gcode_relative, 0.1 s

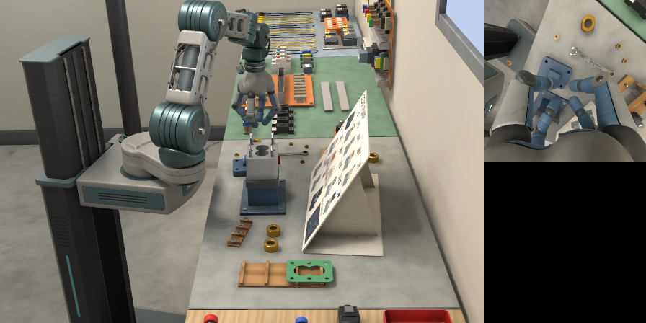R 277 309 950, 0 -1 -100, 100 -3 0, 32, tips 0 -29 154, 23 0 153, 0 23 153, -22 0 153. Base. Camera 767 -1436 1713, -27 86 -44, 96 27 -5

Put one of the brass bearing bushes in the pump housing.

G91 G1 X-5.8 Y17.4 Z-11.8 A0.0 B0.1 C-5.8 S54.1
